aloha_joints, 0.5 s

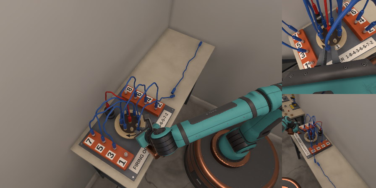R joints -28 -1 108 -41 63 -96, 676 177 142, 48 -41 -78, -65 -76 0, 16. Camera 625 523 1014, 8 -53 -84, -98 -17 2
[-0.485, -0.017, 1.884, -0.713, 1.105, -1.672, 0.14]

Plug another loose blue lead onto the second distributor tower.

[-0.425, 0.019, 1.877, -0.738, 1.025, -1.704, 0.00]
